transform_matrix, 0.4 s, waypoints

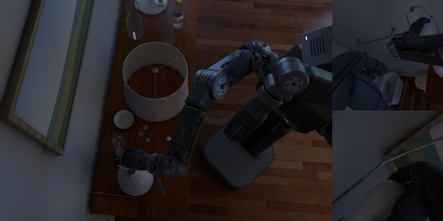R 712 -216 523, 16 -46 -88, 60 -66 45, 69, tips 12 -1 105, 18 81 105, 3 81 105, -11 79 103, -23 80 90. L 409 -44 761, 0 0 -100, -100 0 0, 81, tips 13 10 103, 18 -89 104, 3 -89 105, -11 -90 102, -24 -88 86. Camera 743 23 1554, -24 -27 -93, -76 65 1
right matrix: 0.781 0.605 0.157 0.712 0.600 -0.656 -0.458 -0.216 -0.174 0.452 -0.875 0.523; gripper: 0.069; thumb: 0.012 -0.001 0.105; index: 0.018 0.081 0.105; middle: 0.003 0.081 0.105; ring: -0.011 0.079 0.103; little: -0.023 0.080 0.090
left matrix: 0.000 -1.000 -0.001 0.409 -1.000 0.000 0.001 -0.044 -0.001 0.001 -1.000 0.761; gripper: 0.081; thumb: 0.013 0.010 0.103; index: 0.018 -0.089 0.104; middle: 0.003 -0.089 0.105; ring: -0.011 -0.090 0.102; little: -0.024 -0.088 0.086

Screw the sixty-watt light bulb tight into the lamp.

right matrix: 0.689 0.692 0.218 0.712 0.704 -0.565 -0.431 -0.217 -0.175 0.450 -0.875 0.522; index: 0.018 0.080 0.105; middle: 0.004 0.080 0.105; ring: -0.010 0.080 0.103
left matrix: -0.001 -1.000 0.000 0.409 -1.000 0.001 0.001 -0.044 -0.001 0.000 -1.000 0.761
